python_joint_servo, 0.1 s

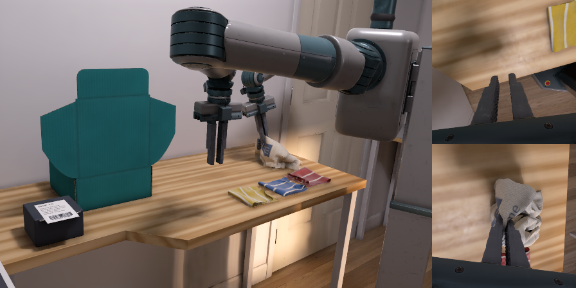R joints 91 41 -109 118 -90 89 116, 469 -248 115, -19 -23 -95, -61 -73 30, 6. L joints 109 63 -118 141 -94 76 46, 398 302 181, 0 0 -100, -50 -87 0, 18. Torso joints 782. Base. Camera -129 1293 547, 45 -85 -27, -87 -48 6
right.servo_j([1.588, 0.715, -1.897, 2.053, -1.574, 1.554, 2.032])
right.gripper.move(0.006)
left.servo_j([1.897, 1.107, -2.063, 2.455, -1.637, 1.334, 0.796])
left.gripper.move(0.018)
torso.move(0.782)
base.move(0.000, 0.000, 0.000)

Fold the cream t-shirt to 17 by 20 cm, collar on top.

right.servo_j([1.540, 0.591, -1.909, 1.906, -1.561, 1.572, 2.015])
right.gripper.move(0.004)
left.servo_j([1.897, 1.108, -2.063, 2.455, -1.636, 1.333, 0.795])
